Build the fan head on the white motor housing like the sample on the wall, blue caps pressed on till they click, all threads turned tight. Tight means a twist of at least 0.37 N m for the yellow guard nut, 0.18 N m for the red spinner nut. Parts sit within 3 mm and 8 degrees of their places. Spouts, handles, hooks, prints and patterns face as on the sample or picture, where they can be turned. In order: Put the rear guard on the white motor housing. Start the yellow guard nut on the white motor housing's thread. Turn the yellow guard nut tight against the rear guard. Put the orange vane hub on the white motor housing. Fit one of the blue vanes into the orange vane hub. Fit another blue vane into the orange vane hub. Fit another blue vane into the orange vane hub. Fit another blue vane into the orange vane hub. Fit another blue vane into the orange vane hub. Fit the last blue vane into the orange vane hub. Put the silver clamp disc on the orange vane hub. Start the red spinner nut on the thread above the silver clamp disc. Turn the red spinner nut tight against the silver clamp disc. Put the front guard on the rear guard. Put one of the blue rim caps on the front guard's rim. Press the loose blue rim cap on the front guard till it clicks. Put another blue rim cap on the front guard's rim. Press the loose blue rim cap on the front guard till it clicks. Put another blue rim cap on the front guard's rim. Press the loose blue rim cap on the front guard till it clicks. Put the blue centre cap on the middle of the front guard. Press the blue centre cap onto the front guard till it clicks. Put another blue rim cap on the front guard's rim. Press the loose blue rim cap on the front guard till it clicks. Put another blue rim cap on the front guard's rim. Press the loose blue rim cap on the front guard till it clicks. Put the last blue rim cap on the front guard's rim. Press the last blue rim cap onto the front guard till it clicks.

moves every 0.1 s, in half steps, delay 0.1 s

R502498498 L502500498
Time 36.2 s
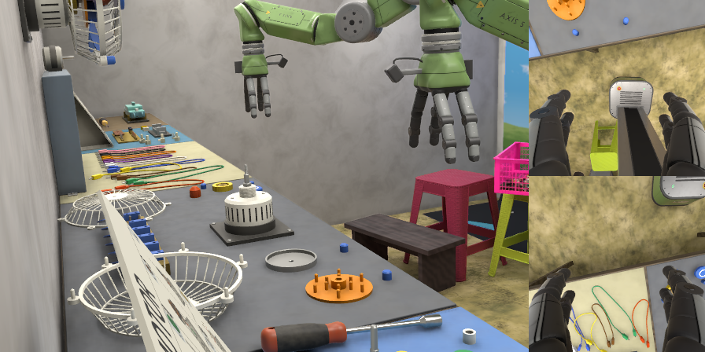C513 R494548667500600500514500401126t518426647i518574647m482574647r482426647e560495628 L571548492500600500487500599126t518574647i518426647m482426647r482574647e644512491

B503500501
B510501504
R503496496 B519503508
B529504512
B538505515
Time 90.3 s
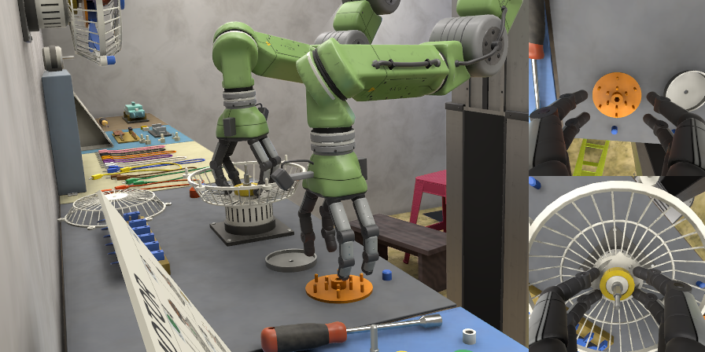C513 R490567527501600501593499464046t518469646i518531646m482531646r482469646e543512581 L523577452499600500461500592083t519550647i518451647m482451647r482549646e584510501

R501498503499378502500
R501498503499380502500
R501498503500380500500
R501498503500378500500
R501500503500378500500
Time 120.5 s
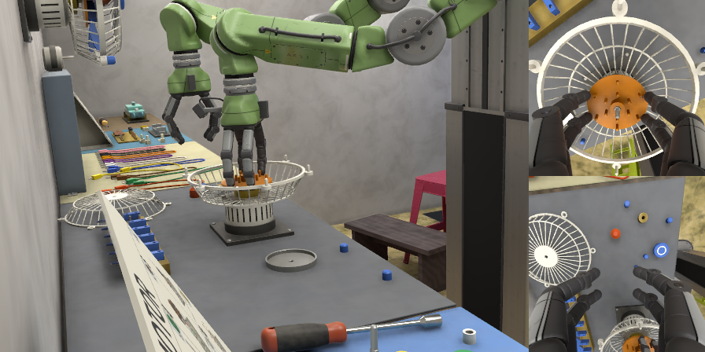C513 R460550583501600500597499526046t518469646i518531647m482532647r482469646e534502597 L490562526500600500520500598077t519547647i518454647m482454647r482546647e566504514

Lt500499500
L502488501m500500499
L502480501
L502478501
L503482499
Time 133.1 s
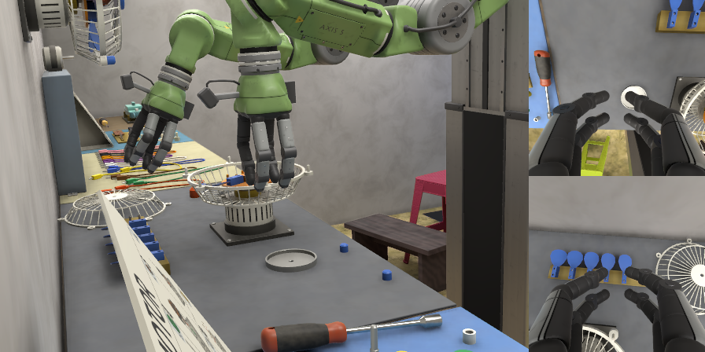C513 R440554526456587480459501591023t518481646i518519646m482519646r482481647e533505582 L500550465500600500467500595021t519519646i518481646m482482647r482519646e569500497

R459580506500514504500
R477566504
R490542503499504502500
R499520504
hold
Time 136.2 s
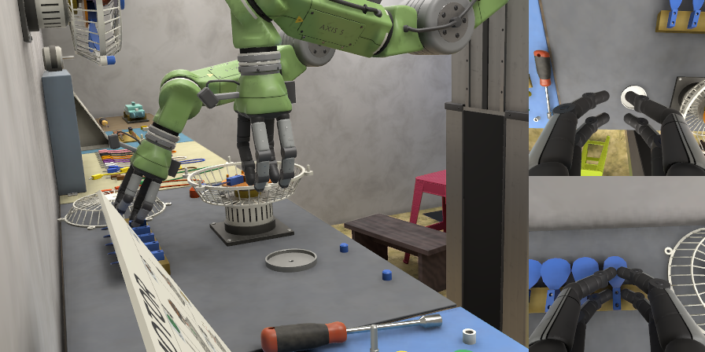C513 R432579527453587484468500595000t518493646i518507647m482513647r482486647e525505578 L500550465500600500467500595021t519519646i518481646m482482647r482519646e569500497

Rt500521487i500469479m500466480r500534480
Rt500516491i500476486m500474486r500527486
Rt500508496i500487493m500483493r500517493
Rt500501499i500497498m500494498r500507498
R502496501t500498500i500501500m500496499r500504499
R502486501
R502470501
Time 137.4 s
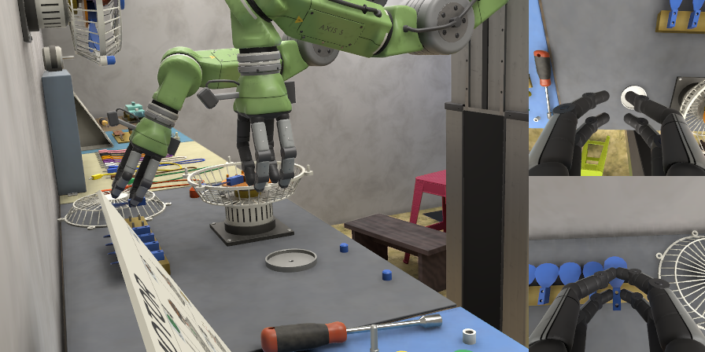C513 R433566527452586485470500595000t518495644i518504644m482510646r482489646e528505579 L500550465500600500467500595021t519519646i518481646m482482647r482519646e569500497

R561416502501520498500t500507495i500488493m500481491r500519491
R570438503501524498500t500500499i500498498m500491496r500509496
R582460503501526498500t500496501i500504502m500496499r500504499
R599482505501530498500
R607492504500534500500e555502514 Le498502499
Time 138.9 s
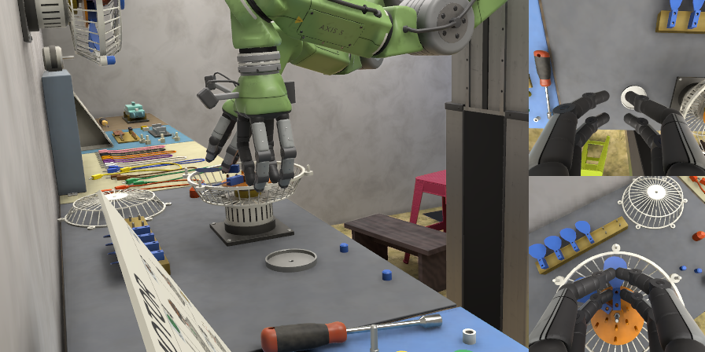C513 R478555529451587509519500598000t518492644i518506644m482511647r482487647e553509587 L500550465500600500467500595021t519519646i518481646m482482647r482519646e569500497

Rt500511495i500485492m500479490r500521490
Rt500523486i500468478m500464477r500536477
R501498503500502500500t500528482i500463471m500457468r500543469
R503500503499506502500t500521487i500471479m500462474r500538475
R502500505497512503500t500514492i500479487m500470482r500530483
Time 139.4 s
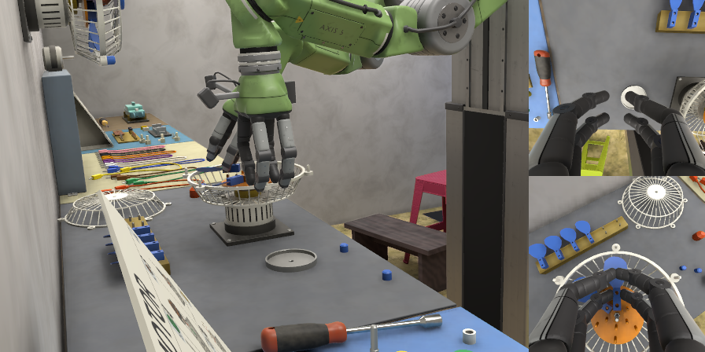C513 R478555529451587510519500598000t518494642i518504642m482510646r482489646e553509587 L500550465500600500467500595021t519519646i518481646m482482647r482519646e569500497

R504502506497514503500t500507496i500487493m500478489r500522489
R502502505497512503500t500501499i500497499m500487495r500512495
R502506505t500495502i500506503m500496499r500503499
R501510503t500495502i500506503r500504499
R501512503t500496501m500496498
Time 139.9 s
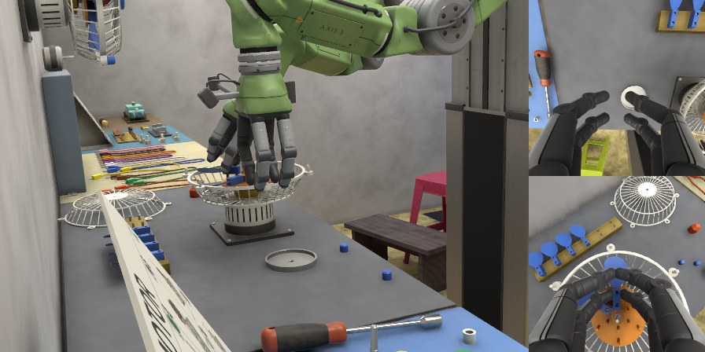C513 R479556530450586512528503596000t518492643i518505643m482511647r482488646e553509586 L500550465500600500467500595021t519519646i518481646m482482647r482519646e569500497

R502512501t500507497i500491495m500485493r500516493
R502510501500496500500t500520489i500473483m500469481r500532481
R500506500500494500500t500529482i500462470m500458468r500543468
Rt500521487i500470479m500462474r500538475
R502500501t500514492i500479487m500470482r500530483
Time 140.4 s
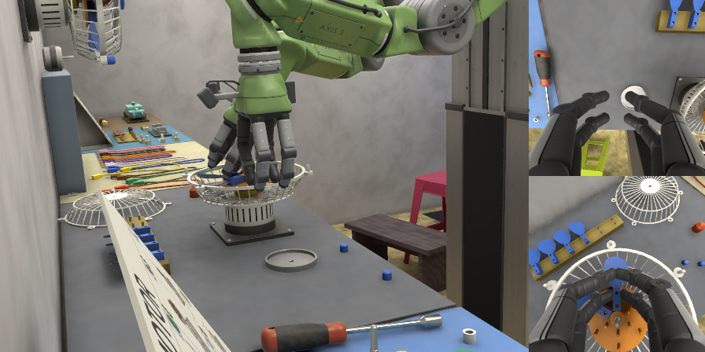C513 R478559530450586511526503597000t518494642i518504642m482510646r482489645e553510587 L500550465500600500467500595021t519519646i518481646m482482647r482519646e569500497

Rt500507496i500488494m500478490r500522490
Rt500500499i500497499m500488495r500512495
Rt500494502i500506503m500497499r500504499
Rt500494502i500507503r500503499
Rt500492502i500510503m500500499r500501499
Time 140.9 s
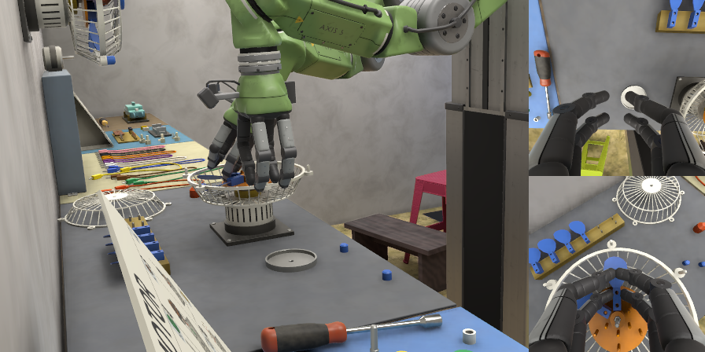C513 R478559530450586511526503597000t518492643i518505643m482511646r482488646e553510587 L500550465500600500467500595021t519519646i518481646m482482647r482519646e569500497

Rt500491502i500512503m500504500r500497500
Rt500491502i500511502m500506500r500495500
Rt500495501i500507501
Ri500503500
Rt500501500i500500499
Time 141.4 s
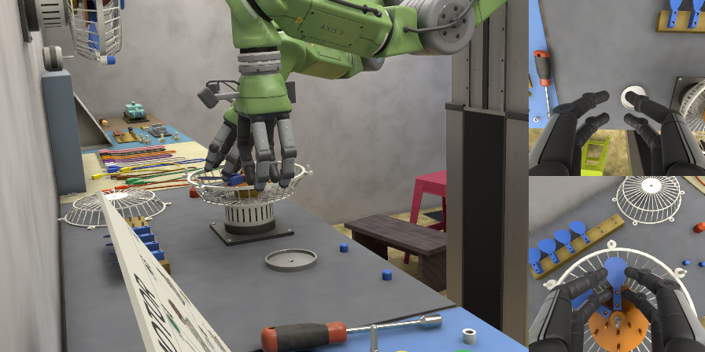C513 R478559530450586511526503597024t518480646i518520647m482516646r482484646e553510587 L500550465500600500467500595021t519519646i518481646m482482647r482519646e569500497

Ri500499500
Rt500502500
R501494503t500499500i500498499m500498499r500502499
R501482503t500500501i500501500m500501500r500499500
R501466503i500501500
R498452499500498500500i500501501
R488448498500494500500t500501500
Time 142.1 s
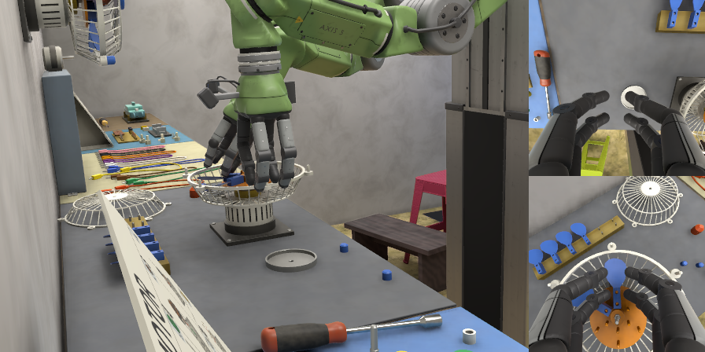C513 R478556530450586511525503597023t518480647i518519646m482518646r482482646e553509587 L500550465500600500467500595021t519519646i518481646m482482647r482519646e569500497

R467460490501486498500i500499500
R446476484501480496500
R431490478501474496500
R426498476501470498500
R422498475500468500500
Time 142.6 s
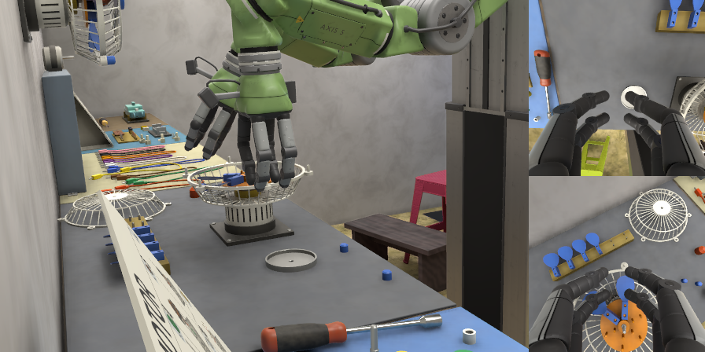C513 R469547526451587505512501599022t518481647i518519647m482518646r482482646e547506582 L500550465500600500467500595021t519519646i518481646m482482647r482519646e569500497

R421500477500468500500
R423506477500466500500
R427524479500468500500
R435550480499472502500
R442572483499476504500
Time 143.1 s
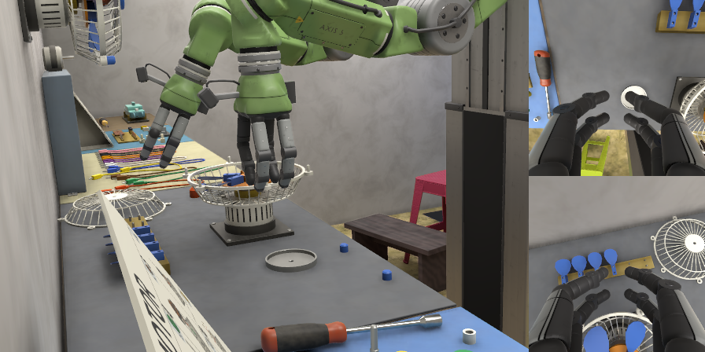C513 R448550519452588492484500599022t518481647i518519647m482518646r482482646e535502576 L500550465500600500467500595021t519519646i518481646m482482647r482519646e569500497

R451582483499478504500
R462574488499482504500
R477558493499488502500
R492538499
R499518502
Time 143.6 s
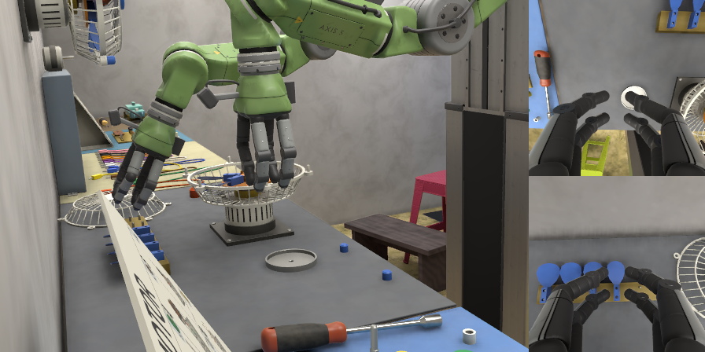C513 R436568515453587485468499595022t518481647i518519647m482518646r482482646e526501573 L500550464500600500467500595021t519519646i518481646m482482647r482519646e569500497

hold
hold
hold
R502518501
R502538501498502499500
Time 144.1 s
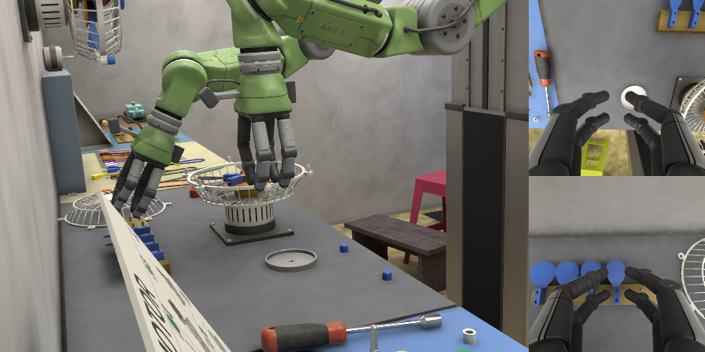C513 R436570515453587484467500595022t518481647i518519647m482518646r482482646e525501572 L500550465500600500467500595021t519519646i518481646m482482647r482519646e569500497

R504544501
R501532503
R503518503
hold
hold
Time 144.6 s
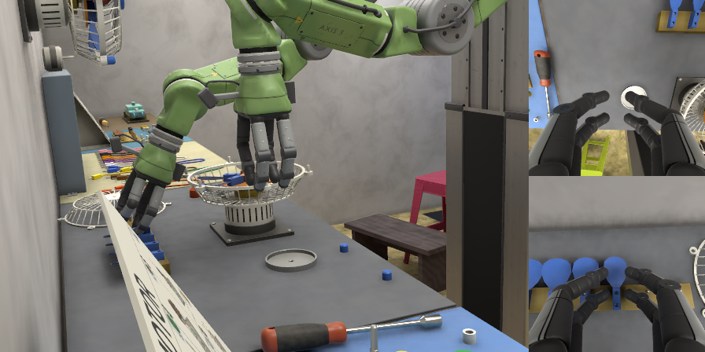C513 R436578515453587484468500595022t518481647i518519647m482518646r482482646e524501571 L500550464500600500467500595021t519519646i518481646m482482647r482519646e569500497

R502498501
hold
hold
Rt500503500i500497500m500498500r500502500
R501498503t500505500i500495500m500496500r500504500
Rt500505500i500495500
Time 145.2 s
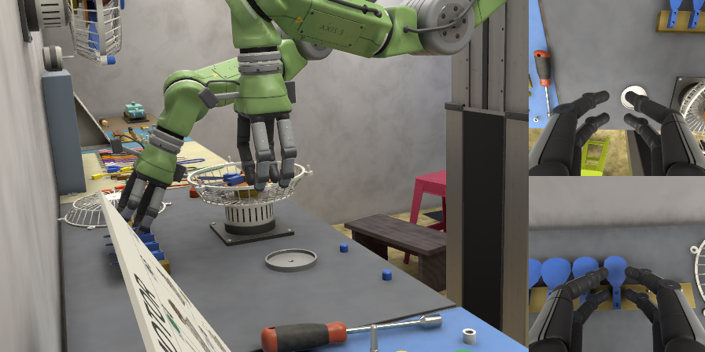C513 R436579515453587484468500595021t518482647i518519647m482518646r482482646e524501571 L500550465500600500467500595021t519519646i518481646m482482647r482519646e569500497

Rt500505500i500495500m500496500r500504500
Rt500505500i500495500m500496500r500504500
Rt500505500i500495500m500496500r500504500
Rt500505500i500495500m500496500r500504500
Rt500505500i500495500m500495500r500499500
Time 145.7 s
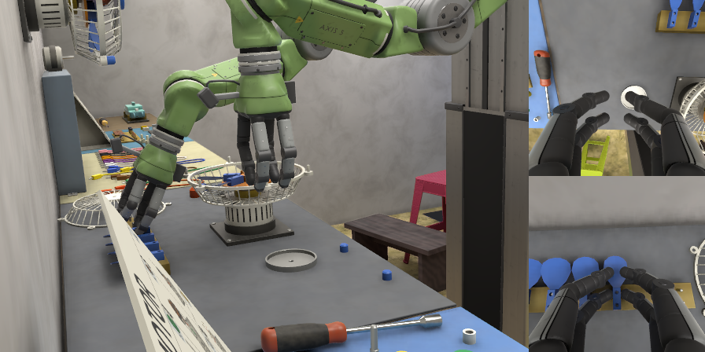C513 R436579515453587484468500595006t518490647i518511647m482513646r482487647e524501571 L500550465500600500467500595021t519519646i518481646m482482647r482519646e569500497

Rt500505500i500495500m500501500
Rt500503499i500495498m500495498r500506498
Rt500512493i500482490m500481491r500522491
Rt500515490i500477486m500475487r500527487
Rt500508495i500487493m500486493r500515493
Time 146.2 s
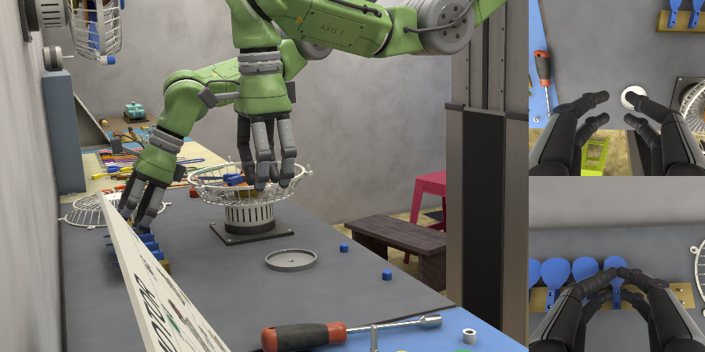C513 R436579515453587484468500595000t518495646i518506646m482511646r482488646e524501571 L500550465500600500467500595021t519519646i518481646m482482647r482519646e569500497

Rt500500499i500498499m500496498r500505498
Ri500499500
R501496503t500500499i500499499
R501486503
R501472503
R503456503
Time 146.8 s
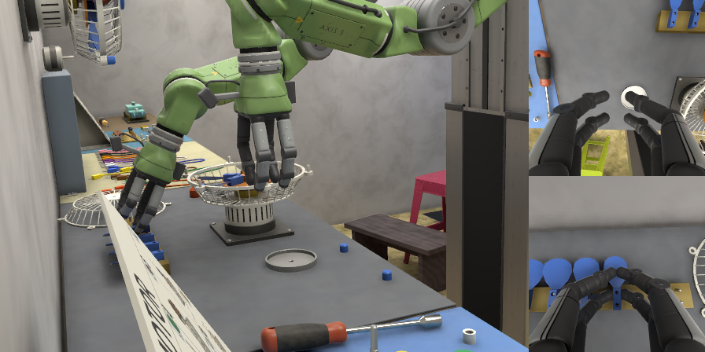C513 R436577515453587484468500595000t518493645i518507645m482512646r482488646e524501571 L500550464500600500467500595021t519519646i518481646m482482647r482519646e569500497

R505442504499504502500
R516424508500514500500t500502500
R525410512500522500500i500498499
R533406515500528500500
R536416518502534501500t500503499i500497499
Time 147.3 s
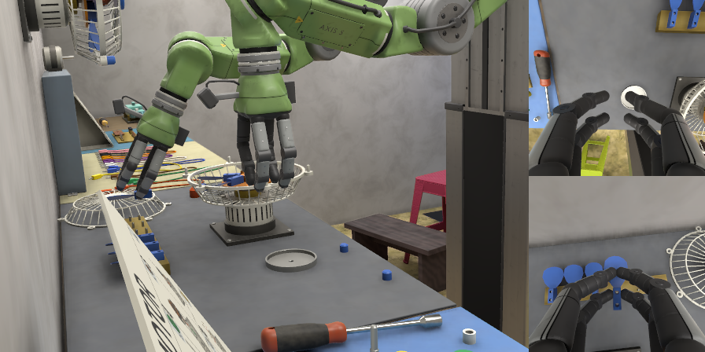C513 R439559517451586488478501598000t518493646i518507645m482512646r482488646e529502574 L500550465500600500467500595021t519519646i518481646m482482647r482519646e569500497

R545434521502544501500
R557454526501554498500
R567476532501564498500
R573488534501570498500
R578496536502572501500
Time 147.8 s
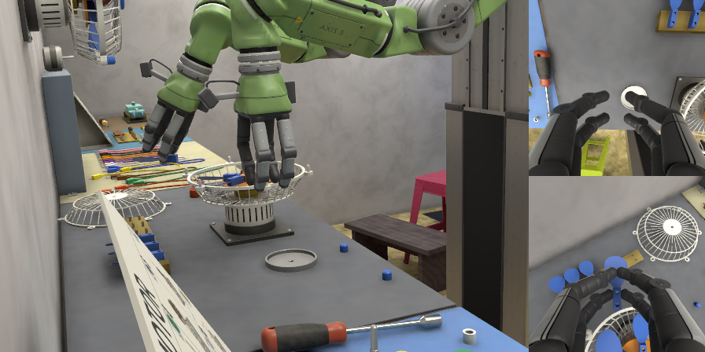C513 R453547524451587510522501597000t518494646i518507646m482512646r482488646e536501573 L500550465500600500467500595021t519519646i518481646m482482647r482519646e569500497

R580500537502574501500
R583500536503574499500
R583500536501574498500
R582500533501572498500
R578504532501568498500
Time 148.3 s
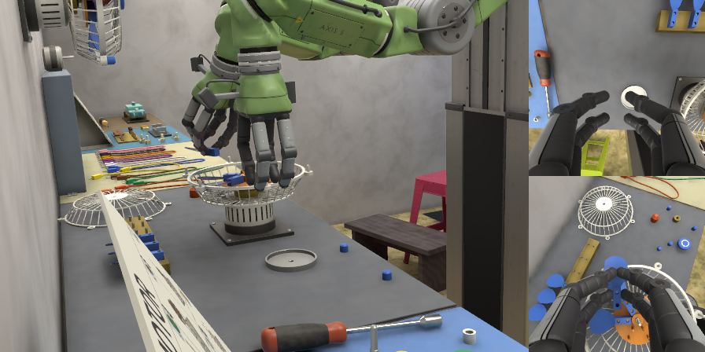C513 R473546533466587537576501565000t518494646i518507646m482512646r482488646e540500572 L500550464500600500467500595021t519519646i518481646m482482647r482519646e569500497

R565518527503558499500
R550534521503544499500
R527540512501524498500
R511536506
R501522503
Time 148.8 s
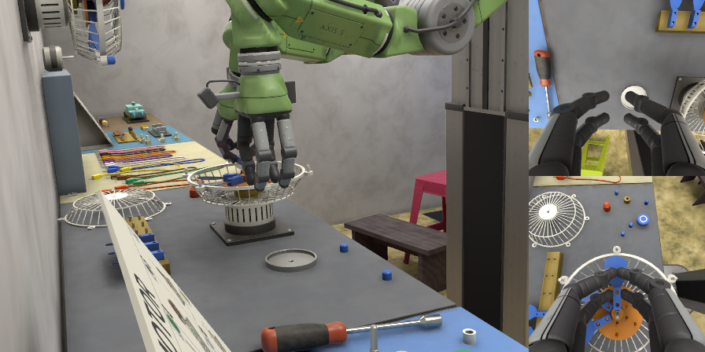C513 R486553538483587547594501533000t518494646i518507646m482512646r482488646e542500571 L500550465500600500467500595021t519519646i518481646m482482647r482519646e569500497

hold
hold
hold
R506500502501506503500
R507502503500510506500
R506504502500510506500
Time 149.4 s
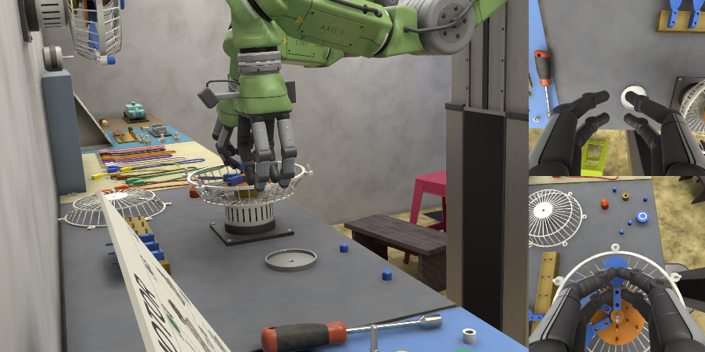C513 R487555538484586548595501531000t518494646i518507646m482512646r482488646e542501571 L500550465500600500467500595021t519519646i518481646m482482647r482519646e569500497

R503508503
R502510501
R501514503
R499512502500496500500
R499510502500494500500
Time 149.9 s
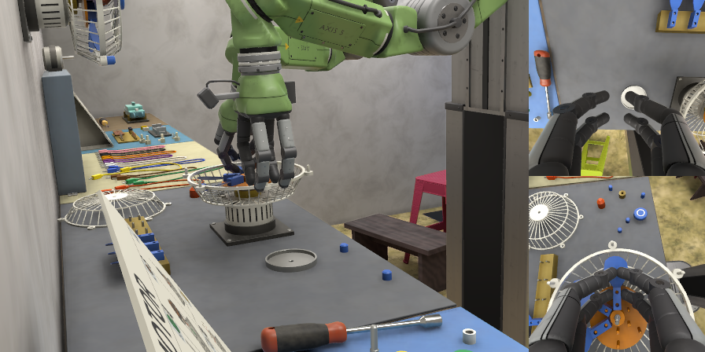C513 R487558538483586548596503528000t518494646i518507646m482512646r482488646e542503571 L500550464500600500467500595021t519519646i518481646m482482647r482519646e569500497

hold
hold
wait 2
Rt500499500i500499500m500497499r500503499
Rt500494501i500505501m500502500r500499500
Rt500490501i500510501m500505500r500495500
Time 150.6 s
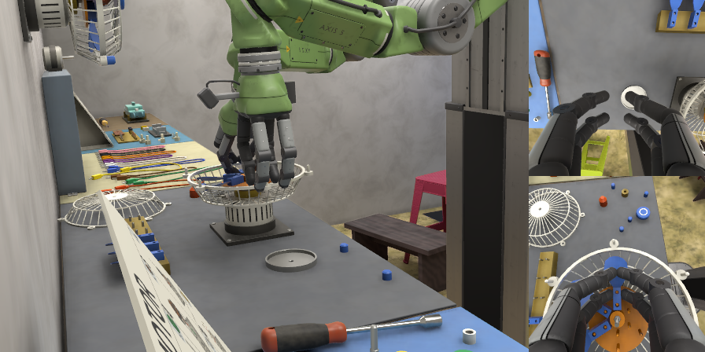C513 R487559538482586548595503530000t518493646i518507646m482512646r482487646e542503571 L500550464500600500467500595021t519519646i518481646m482482647r482519646e569500497

Rt500491501i500510501m500505500r500495500
Rt500494500m500505500
Rm500502500
hold
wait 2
R501486503t500498500i500502499m500501500r500499500
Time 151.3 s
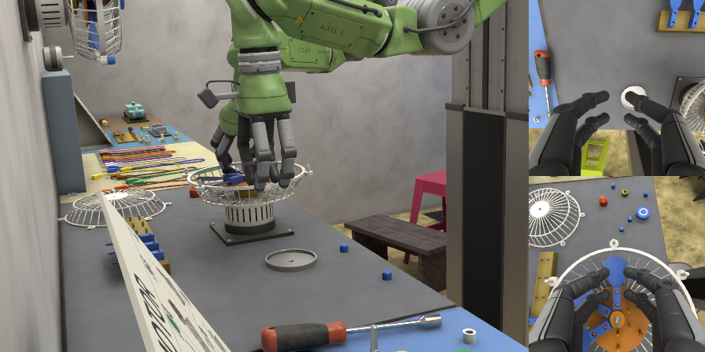C513 R487559538482586548595503530019t518483646i518517647m482518646r482482647e542503571 L500550464500600500467500595021t519519646i518481646m482482647r482519646e569500497

R501472503
R500454500500498500500i500501500
R498448499499492497500r500499500
R489454489496478494500
R477470481493464491500
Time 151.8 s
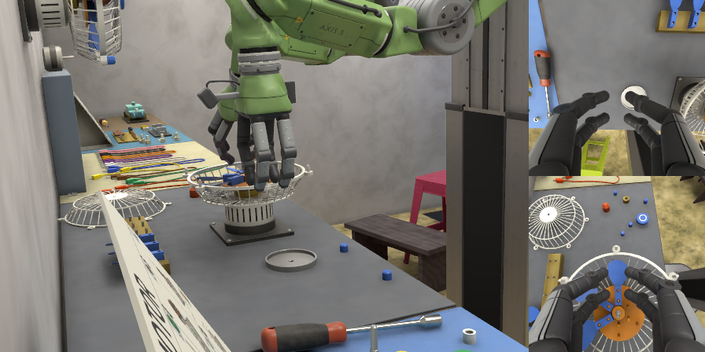C513 R486551537481586547595503532022t518481646i518519647m482518646r482481647e542500571 L500550464500600500467500595021t519519646i518481646m482482647r482519646e569500497

R468484471490450488500
R461494466489442489500
R456498464490438492500
R454500463491436495500
R449500459493436497500
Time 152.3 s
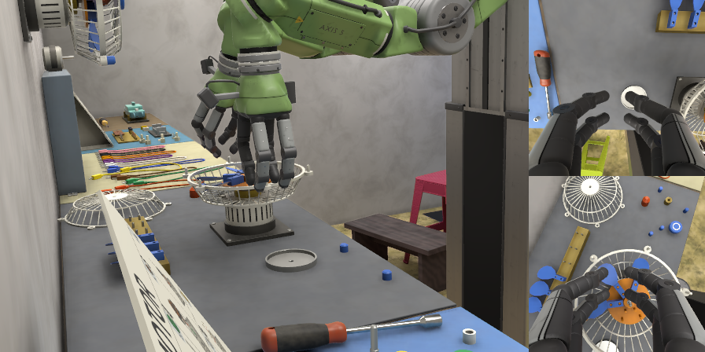C513 R477547529473591530572499569022t518481646i518519647m482518646r482481647e541500572 L500550464500600500467500595021t519519646i518481646m482482647r482519646e569500497

R443498457492436499500
R437498457495436502500
R433500456495436507500
R428504453496434509500
R424514452498436512500
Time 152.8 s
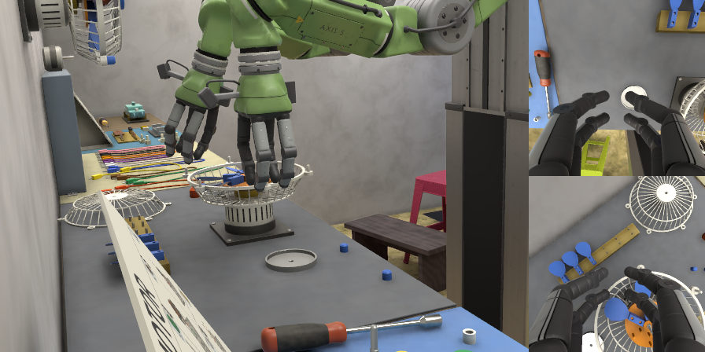C513 R462548517463592508524501597022t518481646i518519647m482518646r482481647e536500570 L500550465500600500467500595021t519519646i518481646m482482647r482519646e569500497

R425538455499440515500
R430564459499448515500
R444582468499458513500
R460582476498470510500
R479568488499482508500
